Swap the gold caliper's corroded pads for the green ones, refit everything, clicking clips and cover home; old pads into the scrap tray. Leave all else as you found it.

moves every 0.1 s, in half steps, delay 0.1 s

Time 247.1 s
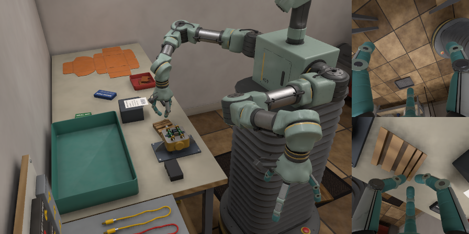C533 R481706575500600500457500590019t500482646i516509646m485509647e508628642 L572668406500600500458500591142t500582647i571459647m429459647e548631469

R502540502t500503499i495497498m505497498
R500534504t500500501i501500501m499501501
R500528504500500502500t500503499i495497498m505497498
Rt500499501i502501501m498501501
R502510502
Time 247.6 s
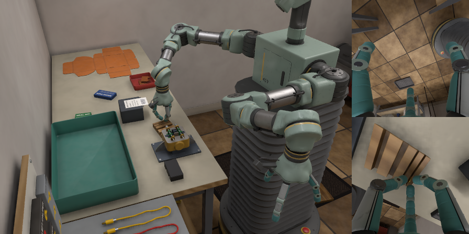C533 R481712575500600500456500590011t500485646i511506645m489506645e507631641 L572668406500600500458500591142t500582647i571459647m429459647e548631469

hold
hold
hold
hold
Rt500505500i496498500m504498500
R502502504
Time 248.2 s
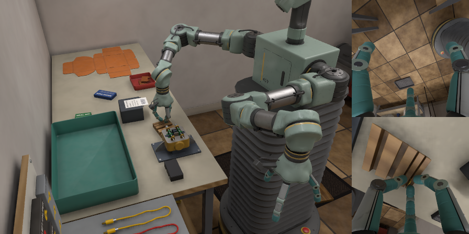C533 R481713575500600500456500590014t500485647i513508646m487508646e507632641 L572668406500600500458500591142t500582647i571459647m429459647e548631469

Rt500505500i496498500m504498500
Rt500499500i496498500m504497500
Ri498499500m500499500
R502504504t500506497i494496496m506496496
Rt500508496i493495495m508496495
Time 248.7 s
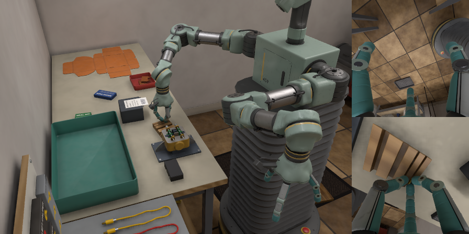C533 R481713575500600500456500590006t500488646i508505646m491505646e507632641 L572668406500600500458500591142t500582647i571459647m429459647e548631469

R502500502t500508496i493495495m508496495
R502490502t500507497i494496496m507496496
R502476502t500507497i493495496m508495495
R502464504t500508496i492495495m509494494
R502458504t500508496i491494495m510493494
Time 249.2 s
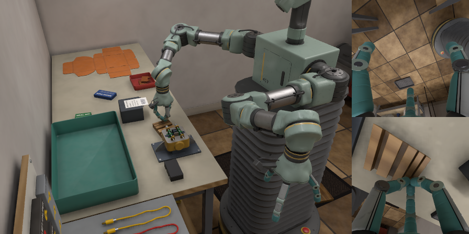C533 R481711575500600500456500590001t500491645i506504644m493504645e507630641 L572668406500600500458500591142t500582647i571459647m429459647e548631469

R502456504t500509495i491494494m511493493
R502460502t500510495i490493493m511492492
R502472502t500511494i489493492m512492491
Rt500512494i488492492m513491491
hold
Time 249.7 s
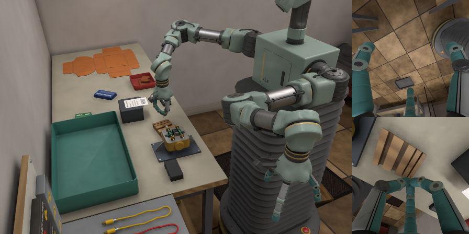C533 R481704575500600500456500590000t500491645i506504644m494504644e508627642 L572668406500600500458500591142t500582647i571459647m429459647e548631469

hold
hold
R502474498
R505446491
R513412473498502500500
R522400454e480444447
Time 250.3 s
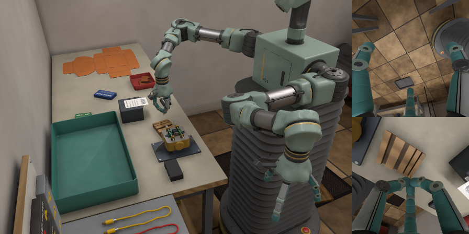C533 R482697574500600500456500590000t500491645i505504644m494504644e508624642 L572668406500600500458500591142t500582647i571459647m429459647e548631469

R533414425498506500500
R542442398498506500500
R551472377496508500500
R554490369496508500500
R554498365494508499500
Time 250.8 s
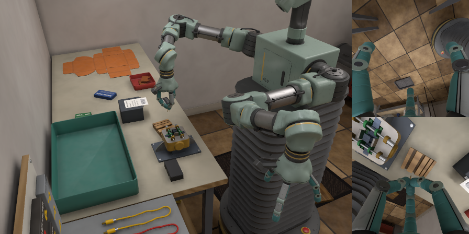C533 R490685553500600498460502592000t500491645i505504644m494504644e503617627 L572668405500600500458500591142t500582647i571459647m429459647e548631469

R554500367494508501500
R554500371494508501500
R551502379494508501500
R544508399496506500500
R536516420496506500500
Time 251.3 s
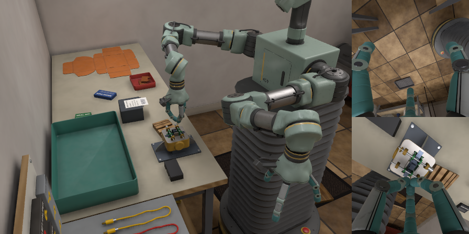C533 R500685527499600495466505594000t500491645i505504644m494504644e498618604 L572668406500600500458500591142t500582647i571459647m429459647e548631470

R522524452
R513530477
R504524496
hold
hold
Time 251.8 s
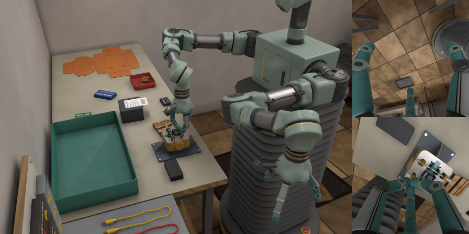C533 R502690520499600494467506594000t500491645i505504644m494504644e498621597 L572668406500600500458500591142t500582647i571459647m429459647e548631470

Rt500512493i489492493m512490491
hold
hold
hold
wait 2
R503504504
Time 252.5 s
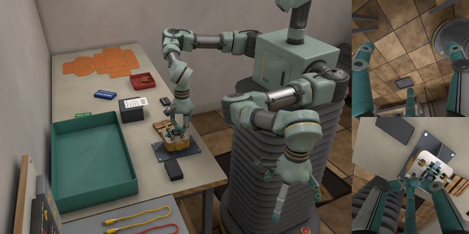C533 R502690520499600494467506594000t500491645i505504644m493504644e498621597 L572668406500600500458500591142t500582647i571459647m429459647e548631470

R503506504
R503508504498502498500
R502508504
R502508504
R502508504500500500500
R502512504
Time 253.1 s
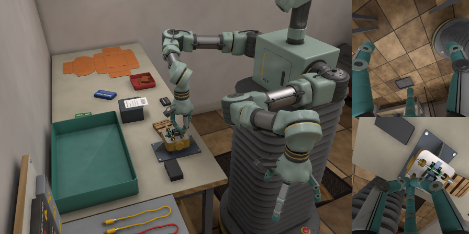C533 R502691521500600493468507594000t500491645i505504644m493504644e497623598 L572668406500600500458500591142t500582647i571459647m429459647e548631470

R504516504
R504518502
R502518502
hold
R502508504
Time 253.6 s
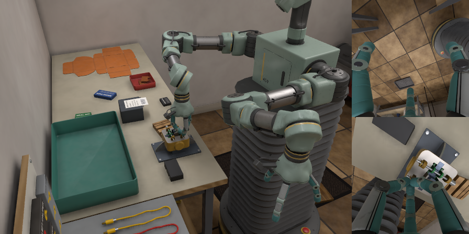C533 R502694520500600493468506594000t500491645i505504644m493504644e497624597 L572668406500600500458500591142t500582647i571459647m429459647e548631470

hold
hold
Rt500510495i492494495m509493494
Rt500503498i497498498m503497498
Rt500499500i501500500m499500500
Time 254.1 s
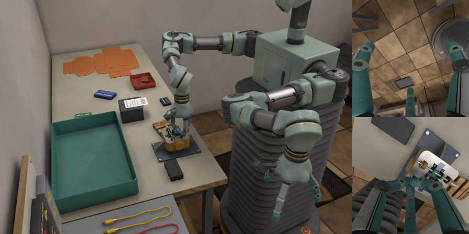C533 R502695521500600493468506594000t500491646i505504645m493504645e497625597 L572668406500600500458500591142t500582647i571459647m429459647e548631470

Rt500498500i502501500m498501500
Rt500497500i503502500m497502500
Rt500496500i504502500m497502500
Rt500494500i507504501m494504501
Ri507503501m494503501
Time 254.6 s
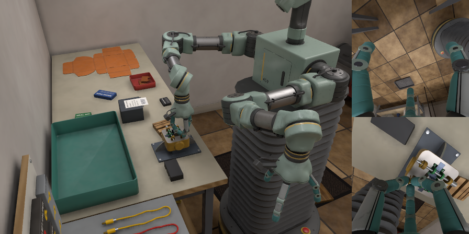C533 R502695521500600493468506594009t500486646i509506645m490506645e497625597 L572668406500600500458500591142t500582647i571459647m429459647e548631470

Rt500496500i506503501
Rt500498501i504501501m497501501
hold
hold
R502496502
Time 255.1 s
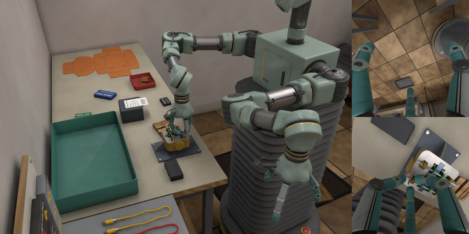C533 R502695521500600493468506594021t500481647i516509646m484509646e497625597 L572668406500600500458500591142t500582647i571459647m429459647e548631470

R502480502
R502464502
R502456504
R504462504
R504474504
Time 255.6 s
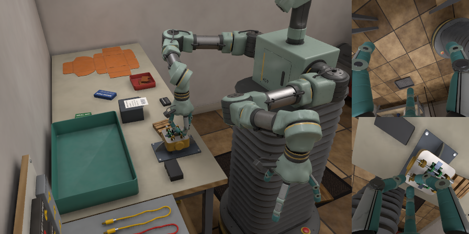C533 R502690520500600493468506594021t500481647i516509646m484509646e498621598 L572668406500600500458500591142t500582647i571459647m429459647e548631470

hold
hold
hold
hold
R502500504500524498500t500506500i497498501m504498500
R502500502502550498500
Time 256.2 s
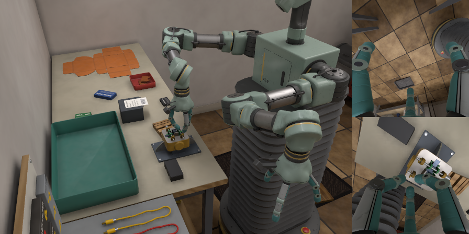C533 R503687520500600493468506594021t500481647i516509646m484509646e498620598 L572668406500600500458500591142t500582647i571459647m429459647e548631470

R500500502503584494500t500506500i496498500m504498500
R500502500505606495500t500506500i495497500m504498500
R500502500505622495500t500505500i495497500m504498500
R502502500505630495500t500506500i495498500m504498500
R502500500505630495500t500506500i494497500m505497500
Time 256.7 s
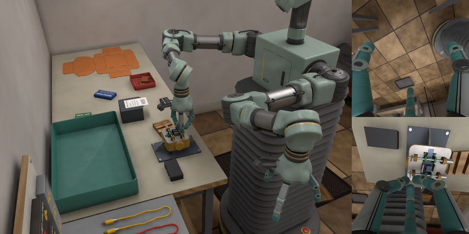C533 R502687520500600496530504595005t500491647i510505647m490506647e498623596 L572668406500600500458500591142t500582647i571459647m429459647e548631470

R502502502504624496500i495497500m505497500
R502502502504608496500i495497499m505497499
R502500502504592498500t500505497i494496496m505497497
R502500502502570498500t500505497i494496496
R502500502502550500500m505497497
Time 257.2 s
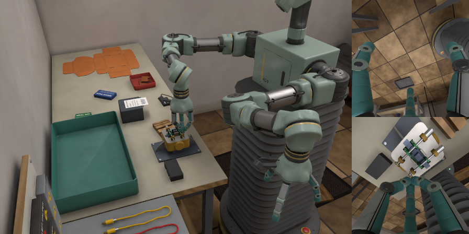C533 R502687520500600499589500546000t500494648i507504648m493504647e497627594 L572668406500600500458500591142t500582647i571459647m429459647e548631470

R502500502500528500500t500506497i493496496m506496497
hold
R504500502500504500500
hold
Rt500505498i494496497
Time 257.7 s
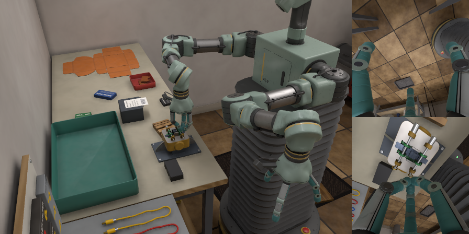C533 R502687520500600500595500530000t500494647i507504647m493504647e497627593 L572668406500600500458500591142t500582647i571459647m429459647e548631470

hold
R502506504t500505497m505497497
R502514504
R502520504
R502522504t500504497
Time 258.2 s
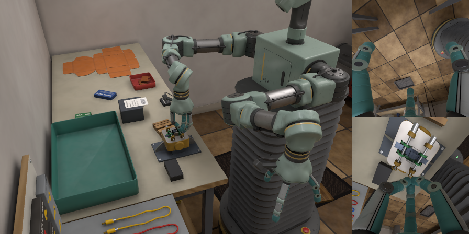C533 R502689520500600500595500530000t500494647i507504648m493504647e497628593 L572668406500600500458500591142t500582647i571459647m429459647e548631470

R502520504i494497496
R502518504
R502516504500500502500
R502514504
R504512504t500506498i495497497
